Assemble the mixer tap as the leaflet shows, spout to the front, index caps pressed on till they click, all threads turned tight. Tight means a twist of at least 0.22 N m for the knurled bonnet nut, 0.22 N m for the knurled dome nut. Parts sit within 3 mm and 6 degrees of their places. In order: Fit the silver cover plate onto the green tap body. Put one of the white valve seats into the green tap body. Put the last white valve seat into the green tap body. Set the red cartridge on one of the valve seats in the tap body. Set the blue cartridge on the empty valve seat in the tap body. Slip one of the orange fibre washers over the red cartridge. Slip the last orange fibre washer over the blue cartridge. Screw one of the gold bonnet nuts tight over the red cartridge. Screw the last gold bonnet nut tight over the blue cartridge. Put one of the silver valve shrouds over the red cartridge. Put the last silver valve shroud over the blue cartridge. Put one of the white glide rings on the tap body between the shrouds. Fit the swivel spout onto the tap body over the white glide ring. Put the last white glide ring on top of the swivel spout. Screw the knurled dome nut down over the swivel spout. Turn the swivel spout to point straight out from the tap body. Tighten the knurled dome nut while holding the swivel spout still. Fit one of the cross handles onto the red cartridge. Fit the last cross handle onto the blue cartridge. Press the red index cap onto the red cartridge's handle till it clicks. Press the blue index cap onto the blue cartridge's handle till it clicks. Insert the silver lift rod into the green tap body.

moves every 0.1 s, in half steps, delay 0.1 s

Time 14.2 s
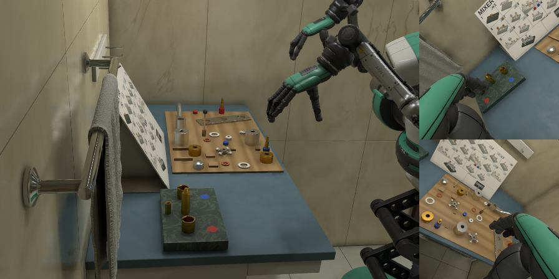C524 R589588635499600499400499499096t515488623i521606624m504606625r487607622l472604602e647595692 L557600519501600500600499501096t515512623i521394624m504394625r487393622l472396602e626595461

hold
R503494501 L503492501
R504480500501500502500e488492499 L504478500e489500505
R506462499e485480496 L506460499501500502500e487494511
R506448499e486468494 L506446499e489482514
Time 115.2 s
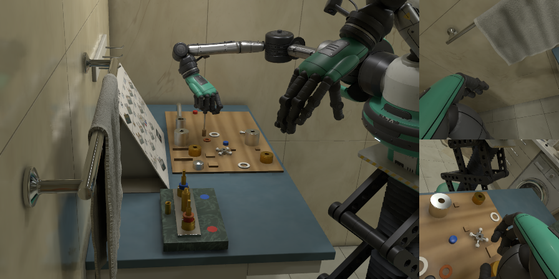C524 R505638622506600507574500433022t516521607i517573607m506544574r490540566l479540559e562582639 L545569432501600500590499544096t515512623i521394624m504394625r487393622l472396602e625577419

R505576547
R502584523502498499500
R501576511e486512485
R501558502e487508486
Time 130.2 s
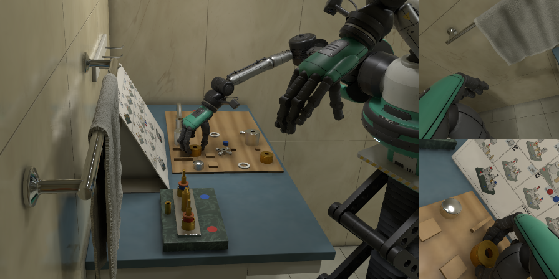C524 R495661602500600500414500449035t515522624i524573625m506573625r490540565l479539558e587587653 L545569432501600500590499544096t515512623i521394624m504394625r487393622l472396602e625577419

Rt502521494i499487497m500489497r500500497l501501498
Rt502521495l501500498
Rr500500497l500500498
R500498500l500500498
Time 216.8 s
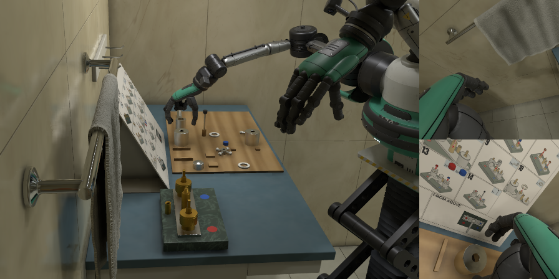C524 R483645622500600500401500516064t515507624i524586625m506586625r490541566l478539560e585580652 L545569432501600500590499544096t515512623i521394624m504394625r487393622l472396602e625577419

hold
hold
R502514499
R502530499
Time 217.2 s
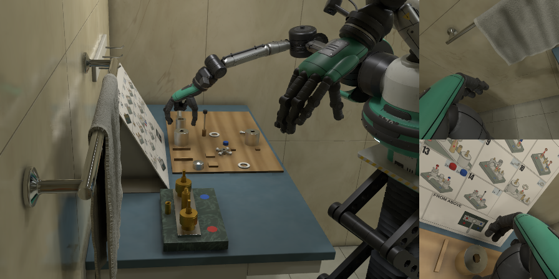C524 R483645622500600500401500516064t515507624i524586625m506586625r490541566l478539560e585580652 L545569432501600500590499544096t515512623i521394624m504394625r487393622l472396602e625577419

R503538501
R503536501
R502534499
R500528500
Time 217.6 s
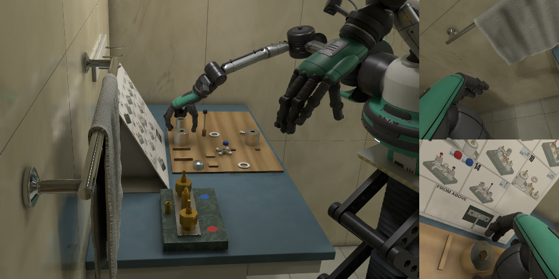C524 R484652622500600500401500516064t515507624i524586625m506586625r490541566l478539560e583580651 L545569432501600500590499544096t515512623i521394624m504394625r487393622l472396602e625577419

R500516500
hold
hold
Rt500504500i500497500m500497500
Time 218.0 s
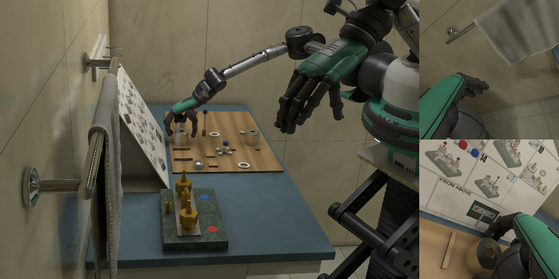C524 R483656622500600500401500516064t515507624i524586625m506586625r490541566l478539560e582581651 L545569432501600500590499544096t515512623i521394624m504394625r487393622l472396602e625577419

Rt500509500i500491500m500491500
Rt500513500i500488500m500488500
Rt500511500i500489500m500489500
Rt500504500i499499500m500499499l500500499
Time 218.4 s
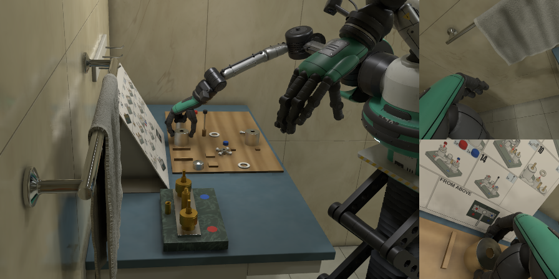C524 R483656622500600500401500516045t515516624i524577625m506577626r490541566l478539560e582581651 L545569432501600500590499544096t515512623i521394624m504394625r487393622l472396602e625577419

Rt501511498i499497499m500497498r500500497l501500498
Rt502519496i499494498m500493497l501500497
Ri499491499r500500497
Rt501519496i499488498m500489497r500500497l501501497
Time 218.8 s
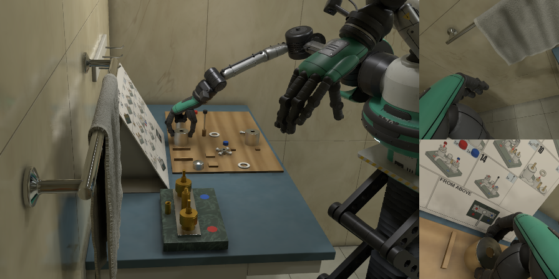C524 R483656622500600500401500516043t515519624i524577625m506577625r490540563l479539557e582581651 L545569432501600500590499544096t515512623i521394624m504394625r487393622l472396602e625577419

Rr500500497
Rr500500497l500500498
Rm499489498r500500497l500500498
hold
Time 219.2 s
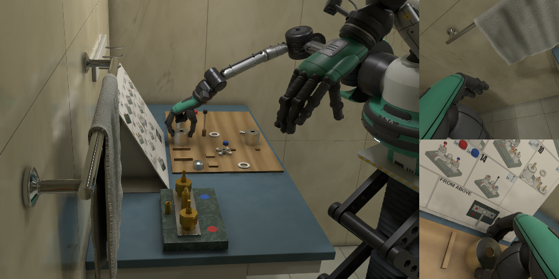C524 R483656622500600500401500516043t515518624i524576625m507576625r490540560l479539554e582581651 L545569432501600500590499544096t515512623i521394624m504394625r487393622l472396602e625577419

R500496500i499489499r500501497l500501498
R500486500
R500470500
R500446500t500519496m500490497r499501499l500501499e514500506
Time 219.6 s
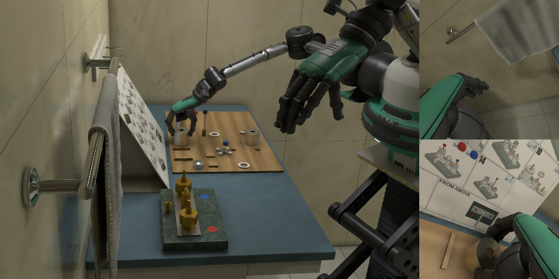C524 R483655622500600500401500516043t515518624i524576626m506576625r490541557l479540552e582581651 L545569432501600500590499544096t515512623i521394624m504394625r487393622l472396602e625577419

R500424500e517504507
R501410497
R501408493r500502499l500501499
R501412475
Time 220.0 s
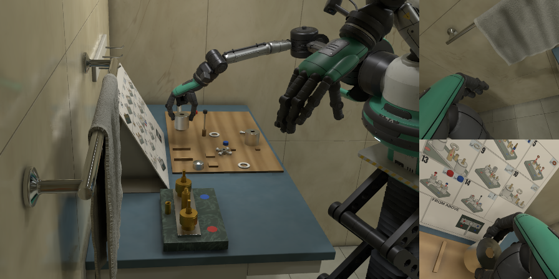C524 R484639622500600500401500517043t515518624i524576626m506576625r490542556l478541551e586581652 L545569432501600500590499544096t515512623i521394624m504394625r487393622l472396602e625577419

R502422453
R506446424
R508470401
R508488387
